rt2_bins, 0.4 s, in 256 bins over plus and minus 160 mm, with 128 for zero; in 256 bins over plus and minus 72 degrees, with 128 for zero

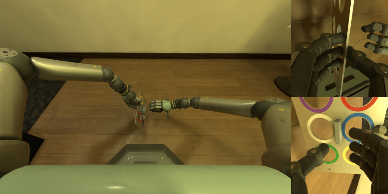R 514 -50 178, 6 90 -43, 3 42 91, 31, tips 0 -25 145, 23 23 147, 0 23 147, -23 23 147. L 519 60 223, -4 -45 -89, -7 -89 45, 0, tips 0 15 143, 23 0 144, 0 0 144, -23 0 144. Base. Head 0 52. Camera 129 0 810, 62 0 -79, 0 -100 0

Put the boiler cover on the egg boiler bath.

0 130 156 111 141 129 126 192 128 128 128 128 128 128 128 128 128 128 128 128 128 128 128 128 128 128 255 128 128 128 128 128 128 128 128 128 128 128 128 128 128 128 128 128
